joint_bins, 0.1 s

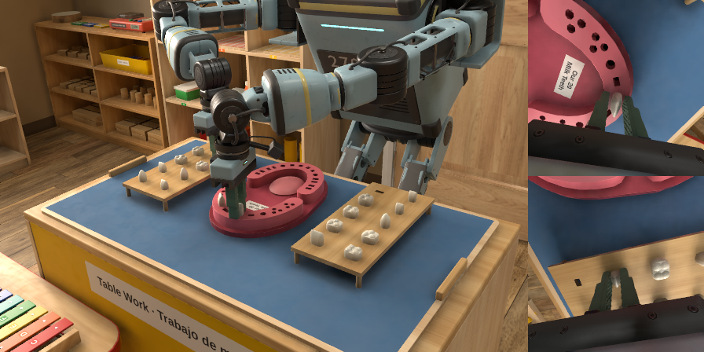R joints 122 46 -107 115 -96 75 -21, 455 -207 60, 0 0 -100, 100 0 0, 14. L joints 111 -4 -88 38 83 -84 -32, 644 13 61, 0 0 -100, 96 26 0, 22. Torso joints 361. Base. Camera 1343 658 586, -70 -57 -43, -62 79 -5

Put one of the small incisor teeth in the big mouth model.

129 128 129 129 129 129 128 18 129 129 129 131 128 126 130 65 128 128 128 128
